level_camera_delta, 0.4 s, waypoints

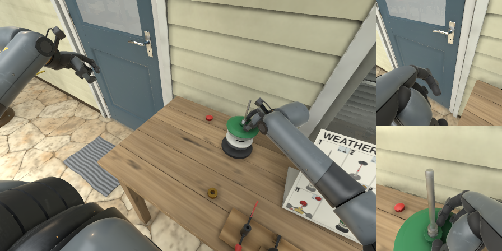R 235 499 521, -52 83 18, 47 11 88, 12, tips 17 26 108, 25 64 110, 6 45 64, -14 43 57. L -332 318 580, 56 82 8, 28 -10 -95, 24, tips 17 -18 107, 26 -74 109, 6 -43 75, -13 -40 67. Base. Head 36 44. Camera 1402, 0 70 72, 100 0 0

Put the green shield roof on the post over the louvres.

R500502499500500500496t501501499i500498499m500500500r500500500 L500500500500500500507t500506504i500494504m500500499r500500500 B500500500
